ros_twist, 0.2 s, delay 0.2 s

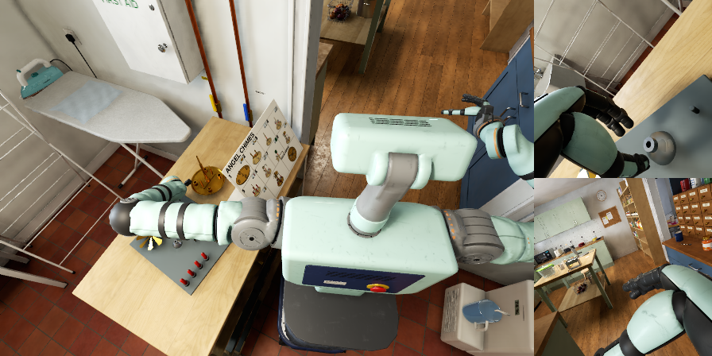R 436 -323 1301, 71 60 -37, 65 -76 3, 81, tips 13 -10 103, 18 89 104, 3 90 105. L 211 669 925, -13 3 -99, -24 -97 0, 32, tips 13 -17 105, 20 -61 106, 5 -62 105. Base. Camera -234 143 1871, 54 11 -83, 11 -99 -6

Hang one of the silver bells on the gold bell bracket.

right_twist: {linear: {x: -0.001, y: 0.002, z: 0.001}, angular: {x: 0.00, y: 0.00, z: 0.00}}
right_gripper: {position: 0.081}
right_thumb: {thumb_x: 0.000, thumb_y: 0.000, thumb_z: 0.000}
right_index: {index_x: 0.000, index_y: 0.000, index_z: 0.000}
right_middle: {middle_x: 0.000, middle_y: 0.000, middle_z: 0.000}
left_twist: {linear: {x: -0.001, y: 0.003, z: -0.058}, angular: {x: 0.00, y: 0.00, z: 0.00}}
left_gripper: {position: 0.025}
left_thumb: {thumb_x: 0.000, thumb_y: -0.001, thumb_z: 0.000}
left_index: {index_x: 0.000, index_y: 0.004, index_z: -0.005}
left_middle: {middle_x: 0.000, middle_y: 0.002, middle_z: -0.005}
cmd_vel: {linear: {x: 0.000, y: 0.000}, angular: {z: 0.00}}
